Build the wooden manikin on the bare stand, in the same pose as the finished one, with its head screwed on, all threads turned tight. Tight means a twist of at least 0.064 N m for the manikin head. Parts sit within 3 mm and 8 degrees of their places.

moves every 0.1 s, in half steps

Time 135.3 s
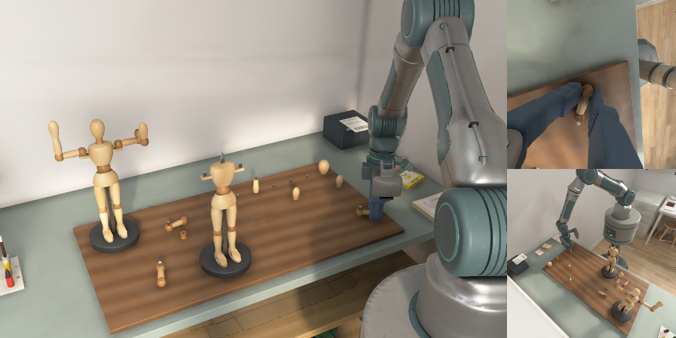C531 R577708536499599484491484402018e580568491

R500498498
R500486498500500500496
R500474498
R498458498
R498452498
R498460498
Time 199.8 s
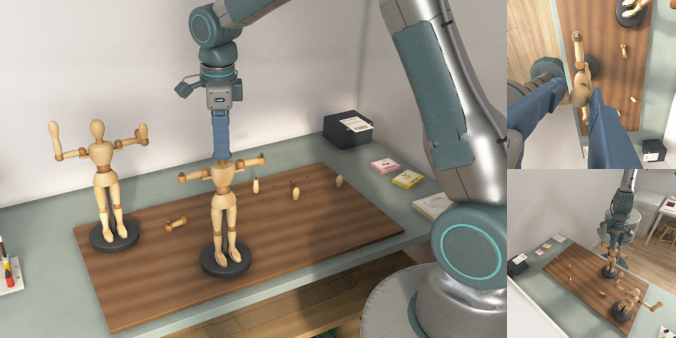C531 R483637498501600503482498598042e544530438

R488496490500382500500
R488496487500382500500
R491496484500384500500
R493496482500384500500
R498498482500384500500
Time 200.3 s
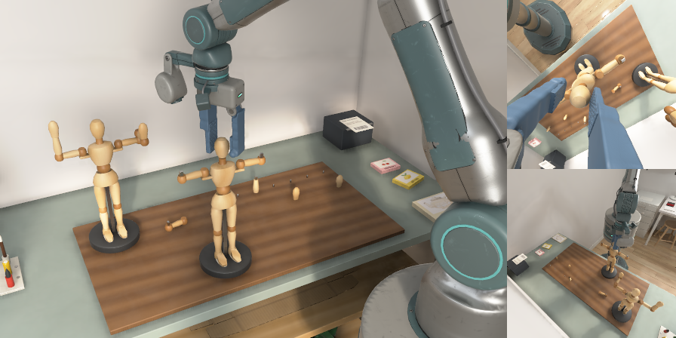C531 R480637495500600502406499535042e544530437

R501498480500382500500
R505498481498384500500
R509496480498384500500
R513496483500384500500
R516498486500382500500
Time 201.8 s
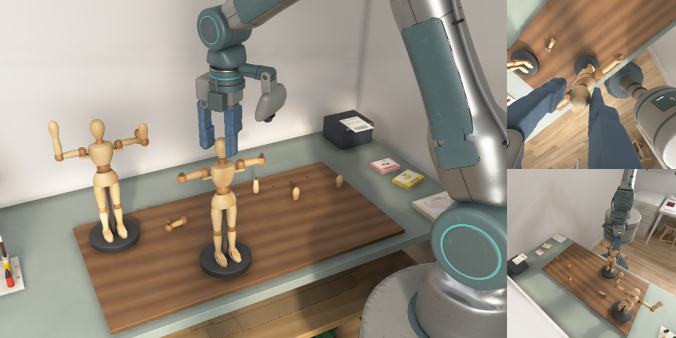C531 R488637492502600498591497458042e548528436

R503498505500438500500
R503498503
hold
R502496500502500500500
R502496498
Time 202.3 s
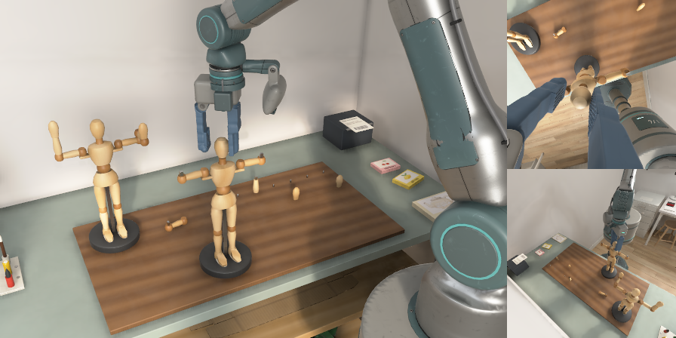C531 R488637493503600499599497485042e547528436

hold
R504498497500500502482
hold
hold
hold
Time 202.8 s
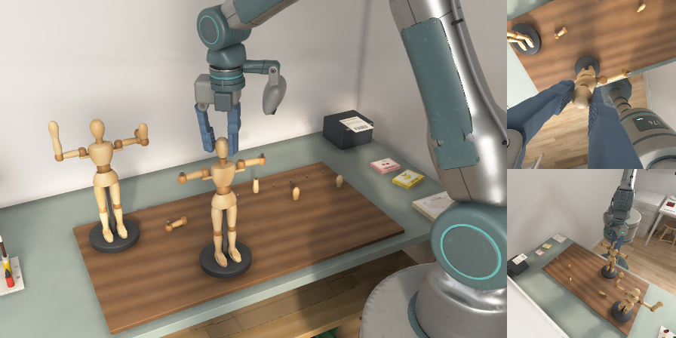C531 R488637493502600500599498485029e548528436

hold
hold
R503498495500516500494
R503498493500542500500
R500498490500572500500
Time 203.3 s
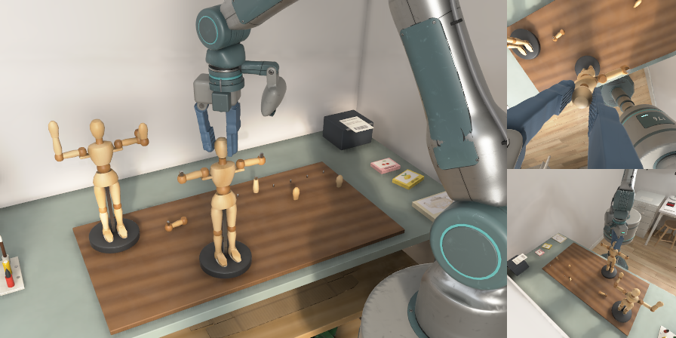C531 R487637493502600499596498473029e547528436

R497498488500596500500
R494498487500612500500
R492498488498616501500
R490498490500616503500
R490498494501616503500
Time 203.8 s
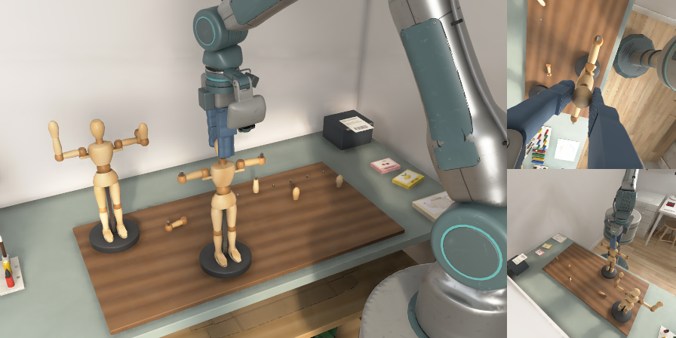C531 R485637490501600498535498406029e547528435

R488498498499616502500
R488498500500618502500
R490498503500618502500
R491498506501616502500
R493498508500616500500
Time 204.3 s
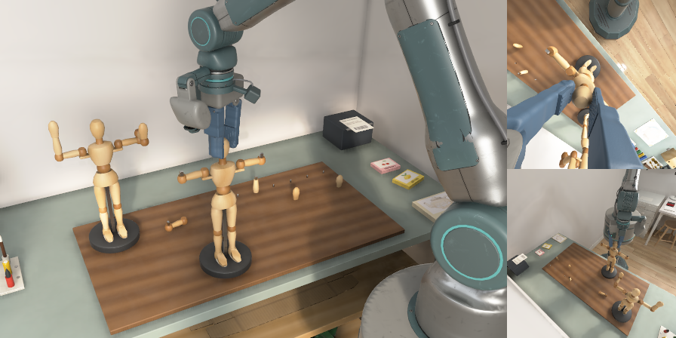C531 R482637491499600499438499422029e546529435

R495498509500618500500
R498498512502618501500
R500498513502616501500
R503498513502616501500
R507498513502616502500
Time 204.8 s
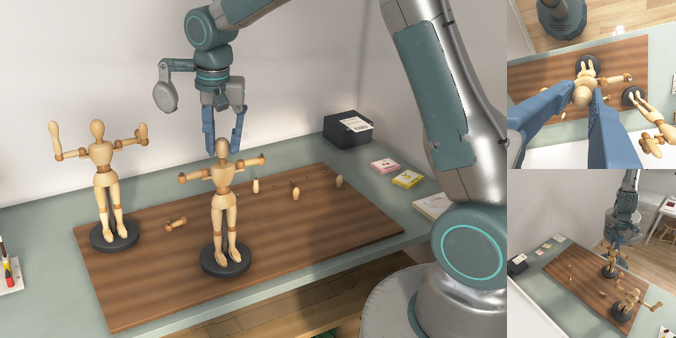C531 R480637494499600501401499513029e544530437

R510498513502618502500
R512498511501618502500
R512498509500616500500
R517498506500616500500
R518498503502616501500
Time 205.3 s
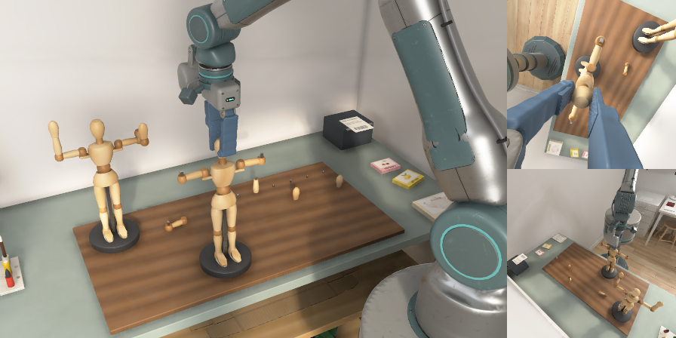C531 R482637497501600502460498592029e545530438

R519498502502616501500
R516498499500606500500
R516498496500590498500
R511498496500562498500
R508498497500530500500
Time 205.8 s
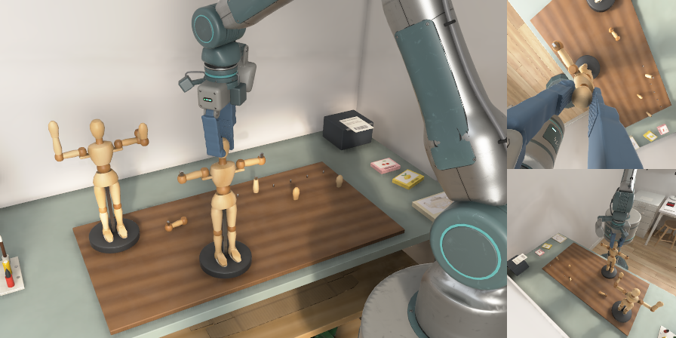C531 R485637497502600502542498591029e546530438

hold
hold
R504498498502498499513
hold
hold
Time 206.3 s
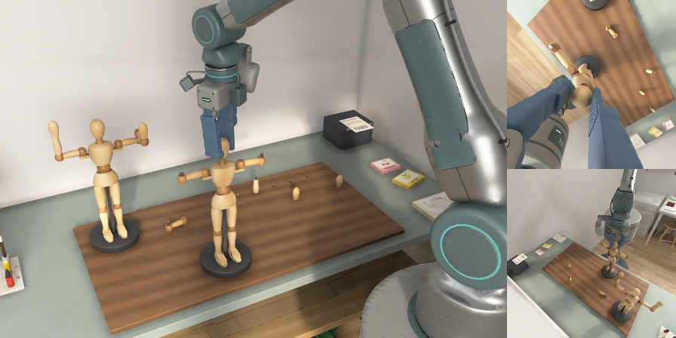C531 R486637497503600502545497589041e546530438

hold
R501496497500496500500
R499496503500472500500
R496496504500444500500
R491498504500414500500
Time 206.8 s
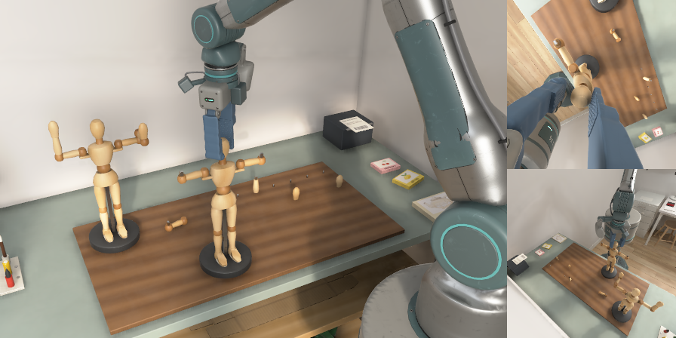C531 R485637498502600503527497596042e545530438

R488498501500396500500
R486498498500386500500
R487496493500384500500
R487496488500382500500
R490496485500382500500
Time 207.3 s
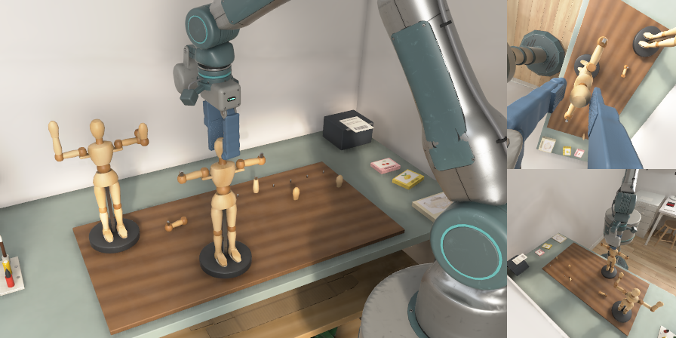C531 R481637497500600503436498577042e544531438

R493498484500384500500
R495498481500384500500
R499498480500384500500
R503496481500382500500
R507496482498384500500
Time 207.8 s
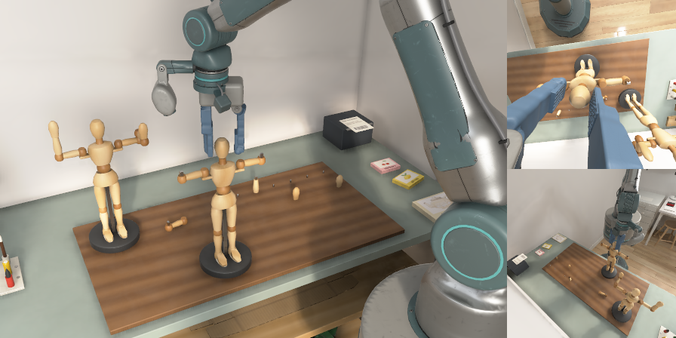C531 R479637493499600502401499484042e544530436

R511496481498384500500
R515498484499384497500
R519498486501382498500
R518498490500382500500
R520496494500384500500
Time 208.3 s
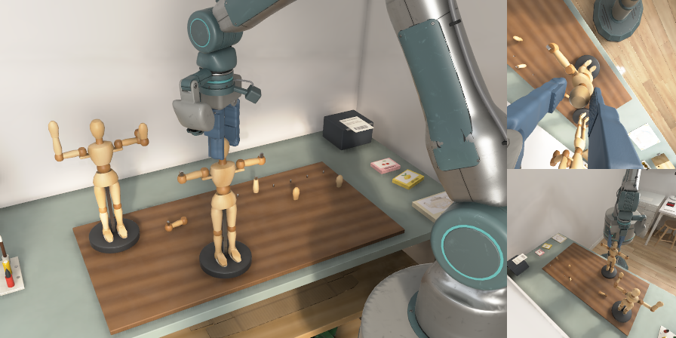C531 R482637489499600499463499407042e546528434

R521498498499384498500
R520498500500384498500
R520498503500382500500
R519496507500382500500
R515496511500384500500
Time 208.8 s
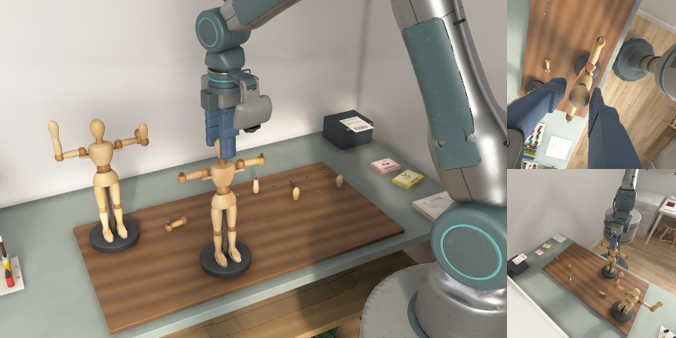C531 R487637490501600498561498420042e548528435

R510496513501388498500
R506498513502402499500
R503498510500422500500
R502498506500456500500
R504498501500484500500
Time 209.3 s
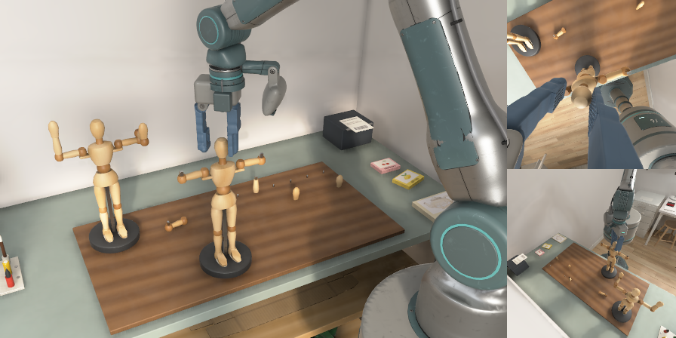C531 R488637493502600499599497484042e547528436

R504496497
R504496497500500500500
hold
R502498498500500500482
hold
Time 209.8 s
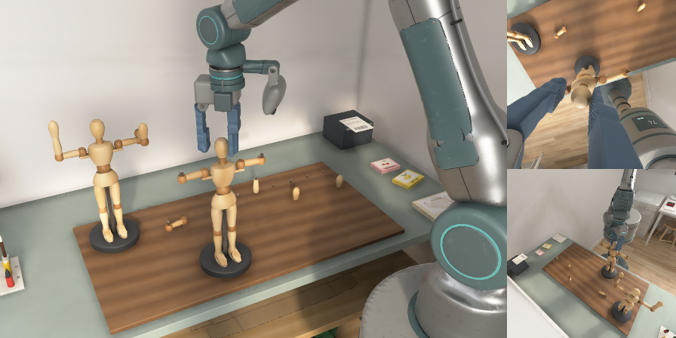C531 R488637493503600499599497485042e547528436

hold
hold
hold
hold
R504498499500504500494
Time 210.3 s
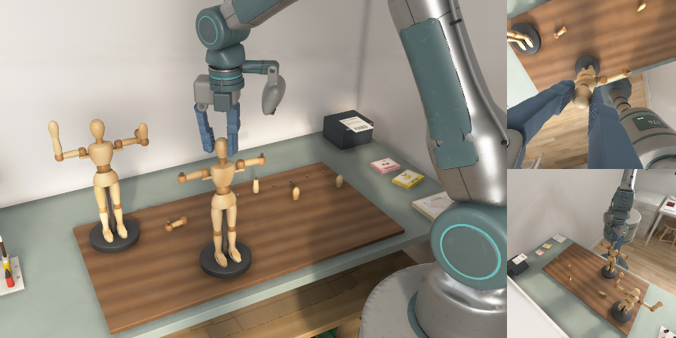C531 R487637493503600499599497485029e547528436

R503498495500528500500
R501498492500556500500
R500498490500586500500
R496498489501606502500
R493498488501616502500
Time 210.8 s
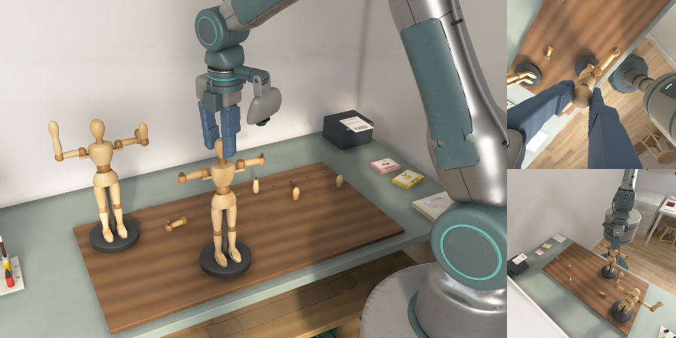C531 R486637491502600498569498428029e547528436

R491498489500618500500
R491498493500618500500
R489498495500618500500
R490498500501618502500
R490498502500618502500
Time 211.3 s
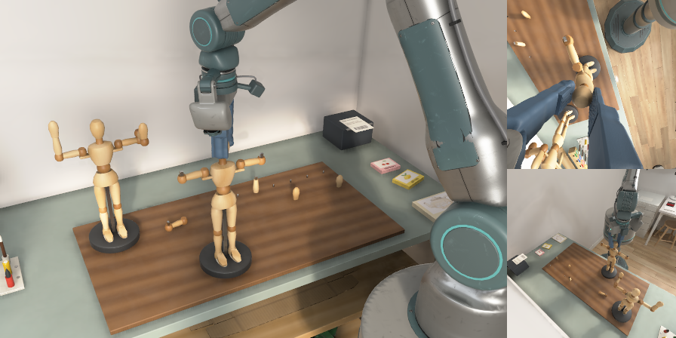C531 R483637490500600499473499404029e546528435

R490498504500618502500
R492498507500618500500
R494498509500618500500
R497498511501618501500
R500498512502618501500
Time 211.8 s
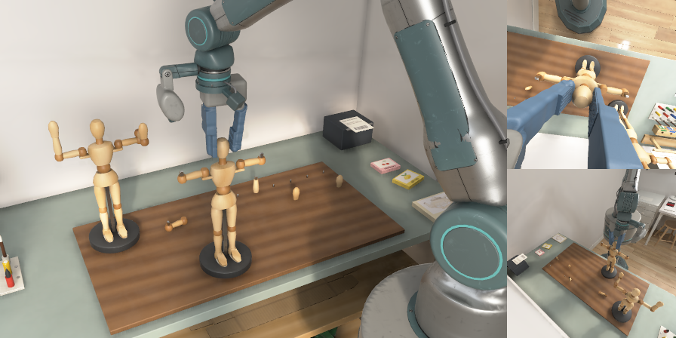C531 R480637492499600501404499474029e545529436

R502498511502616501500
R504498513500616500500
R507498512500614500500
R509500510500600502500
R510500506503578501500
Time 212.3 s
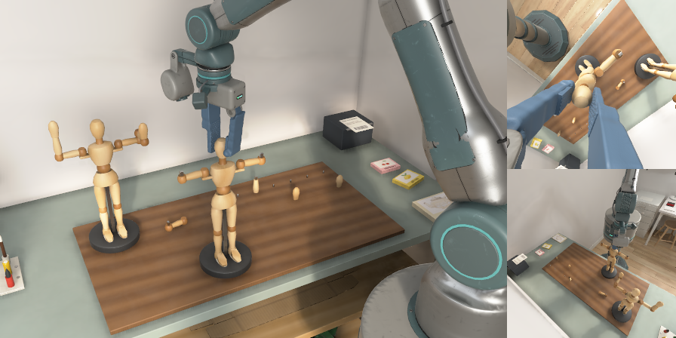C531 R481637496500600502422499563029e544530437

R507500503503546500500
hold
R504500498500502500500
hold
hold
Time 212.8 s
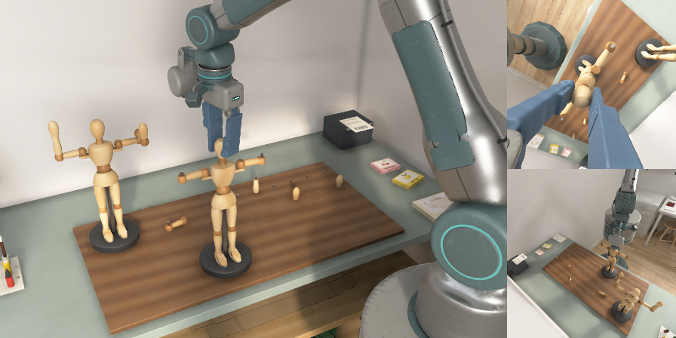C531 R481637496500600502432498573029e544530438

R506500500500518500500
R507500501500540500500
R509500502500562500500
R510500503502572501500
R511500501502568501500
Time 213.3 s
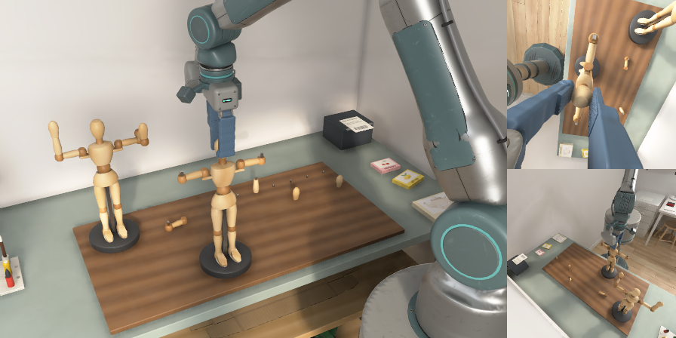C531 R483637497501600503469498595030e544530438

R511500500500556500500
R509498498500534500500
hold
R502496496500502500504
R502496496500500500500
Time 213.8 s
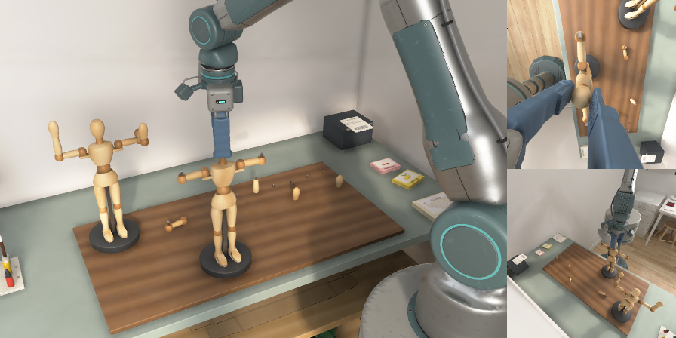C531 R483637497502600503489498599030e545530438

hold
hold
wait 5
R502496498500500500512
hold
hold
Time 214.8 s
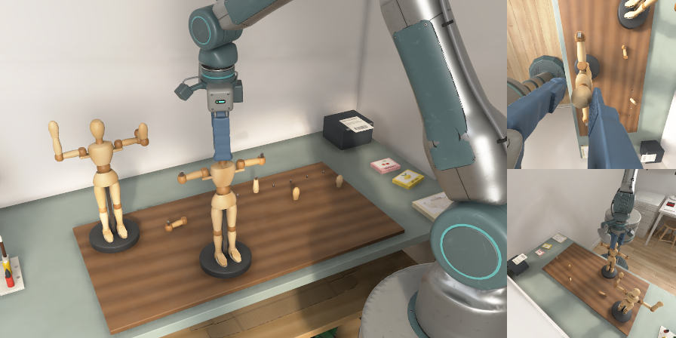C531 R483637497502600503489497599042e545530438

hold
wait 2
R502484498
R502470500
R502450502500498502500
R499440510502496504500
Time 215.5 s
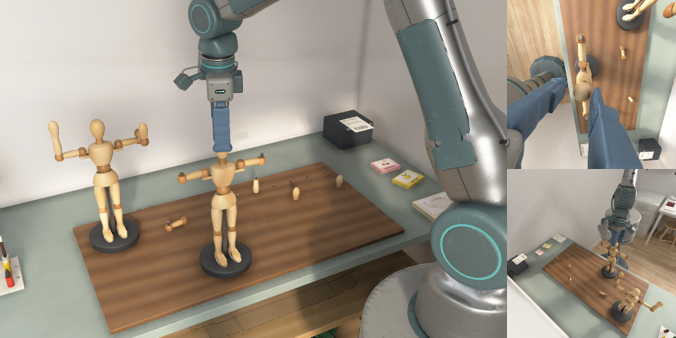C531 R483631498501600503489497599042e546529437

R495448528503488510500
R488466547504482519483
R483486562505476525500
R479500569505472529500
R474526568503472530500
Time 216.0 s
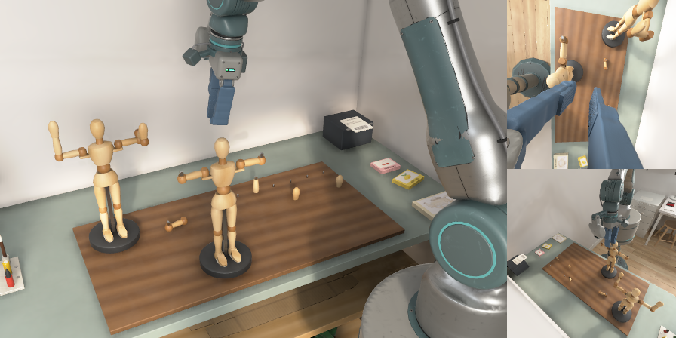C531 R479626511482598504471491595025e549530441

R469556562502474530500
R466588554501478528500
R467606545499480523500
R469618534500484520500
R468622527500486518500
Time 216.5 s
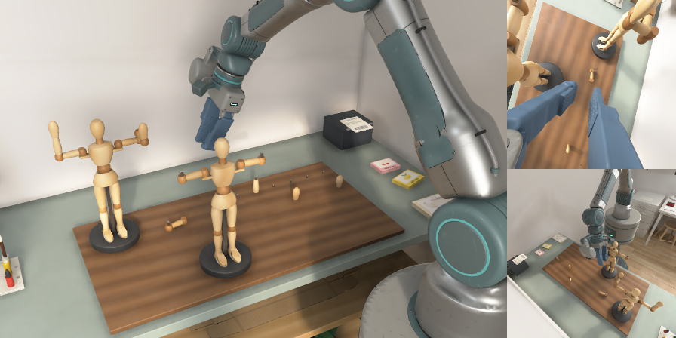C531 R469651524462593497457485589025e543541457

R469624524497488517500
R470622524497488517500
R470622521498488515500
R472618520497488515500
R474606516498490513500
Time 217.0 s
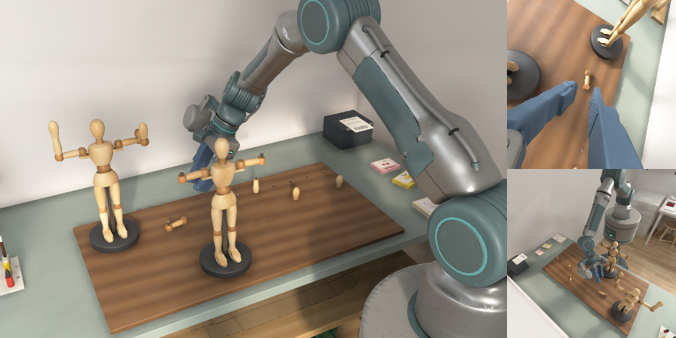C531 R461681530452587490449482584025e535563474

R476592512497492510500
R476572504499496507500
R477556499499498504500
R483536496
R490520494
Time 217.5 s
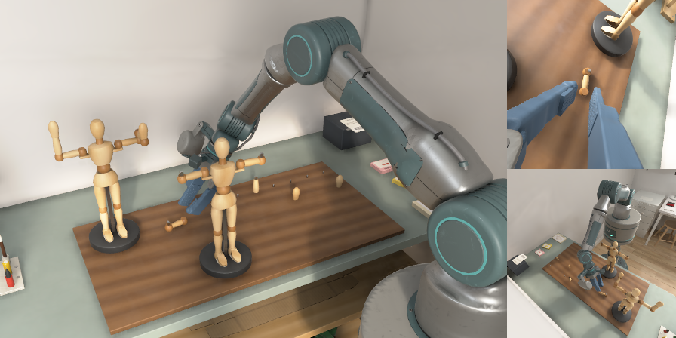C531 R455697532448585487447481583025e530579481

R497506497
R501500498
hold
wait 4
R495510496500500503500
R488522495
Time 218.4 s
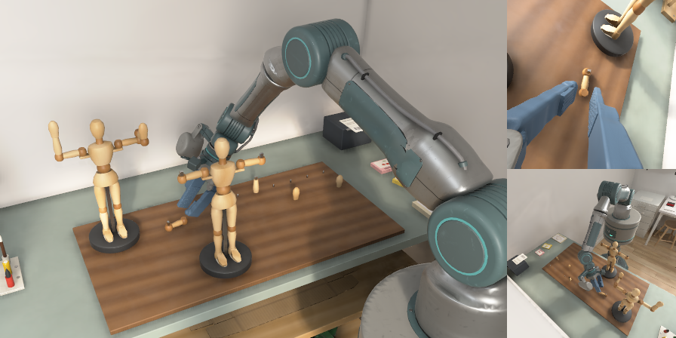C531 R455698531448584487447480583025e529581481

R484534491
R481532492
R487526491
R492514494
R498504496
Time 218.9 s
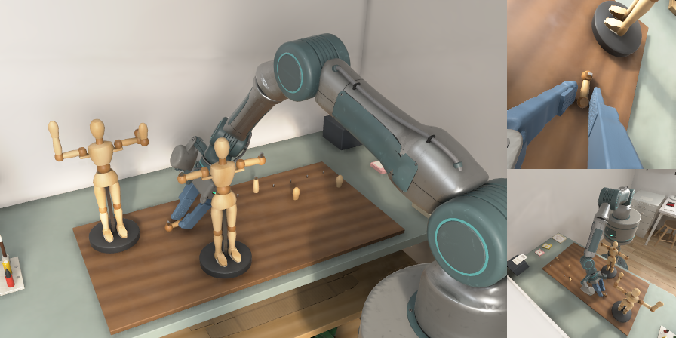C531 R450706530447584487447480583025e526587482

hold
R503498497500500500490
hold
hold
R501498498
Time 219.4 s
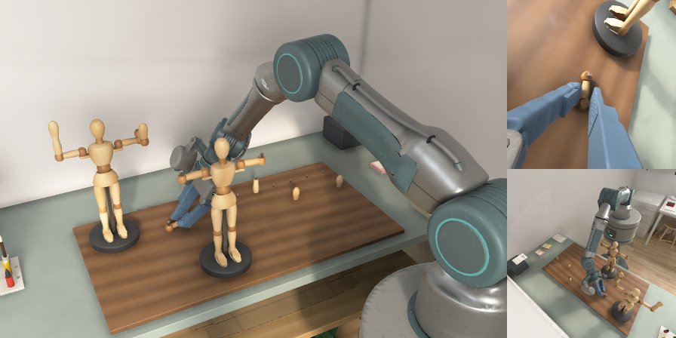C531 R450706530448584487447480583018e526587482

R501496498
R501484498
R501472498
R503468500
R504474498
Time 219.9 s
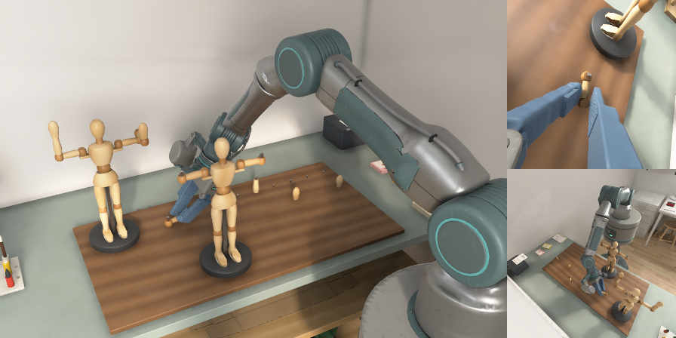C531 R450702530447584487447480583018e526585481

R503484500
hold
R501496498
hold
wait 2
R515496497500494500500
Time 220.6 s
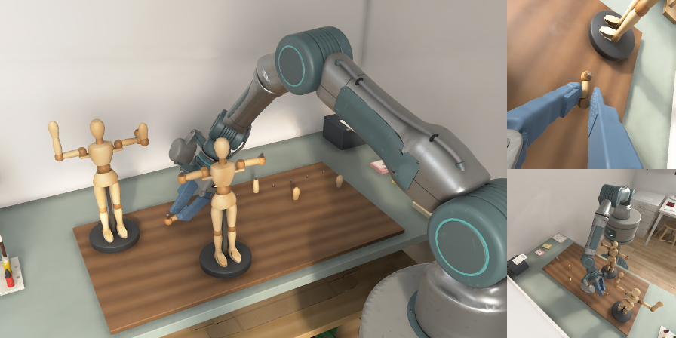C531 R450701530447584487447480583018e526583481

R531498497500488500500
R561500497500476500500
R583504495497464500500
R598504496497458500500
R595504494499458498500
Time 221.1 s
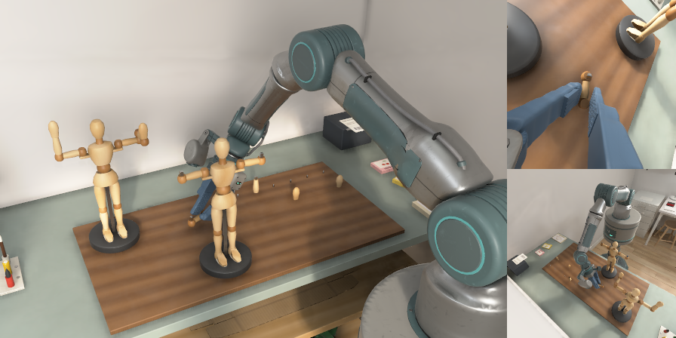C531 R466702529452584475430480569018e533584485

R584502495499464498500
R568502495499470498500
R551506497499478498500
R534510496499484498500
R519514498
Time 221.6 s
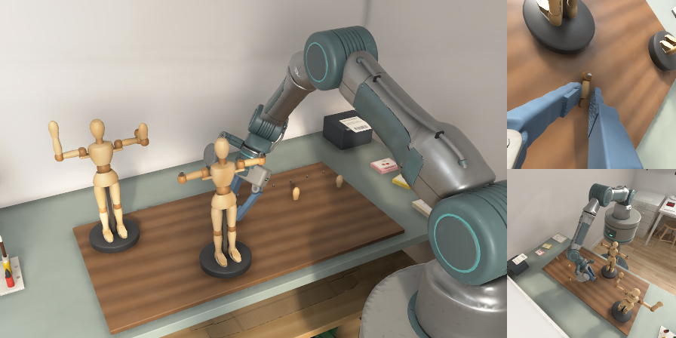C531 R481704529460584464415481550018e539586489

R507514497500496500500
hold
hold
R502496499
hold
R504498498500500500510
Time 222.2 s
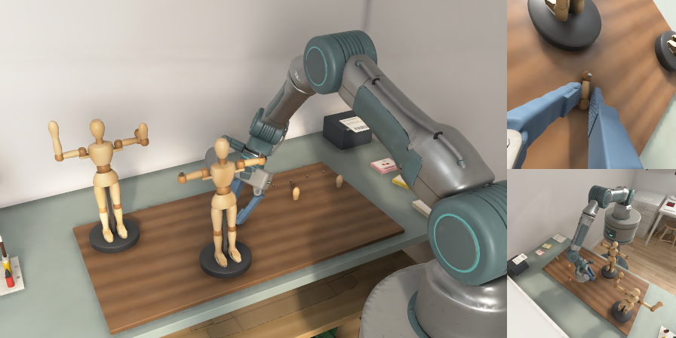C531 R482706529461584463415482548018e539588490

R503498497500500500508
hold
R502496499
R502496499
hold
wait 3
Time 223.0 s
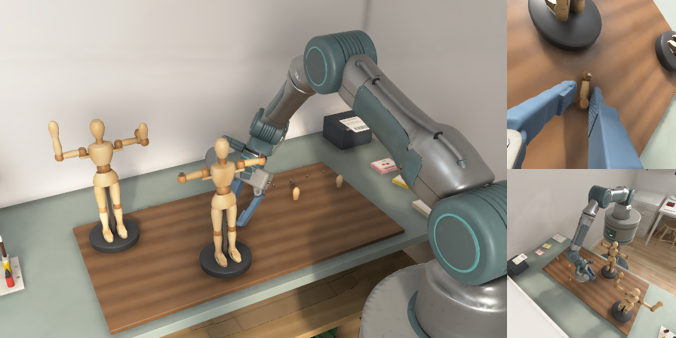C531 R482706529461584463414482548026e539588490

R500484500
R498468501500502500500
R501454502504512498500
R503452501507524495500
R504460505512544488500
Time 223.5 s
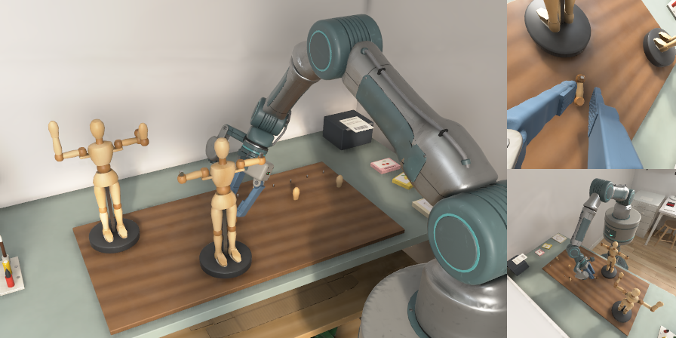C531 R482698530459586470420482558026e540580487

R506474508515560481540
R509484511514570477540
R511488509511572475540
R512488508509572476540
R511488505505570475525
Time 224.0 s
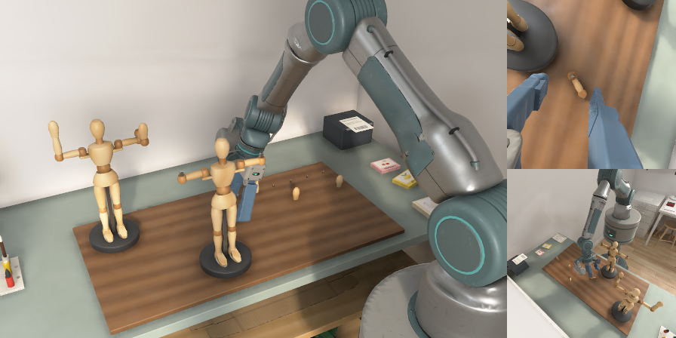C531 R484695532470595502465487593071e538564477

R511488505502568474500
R511490504499566474500
R512492503496566474500
R512494501492568477500
R512504500492560480500
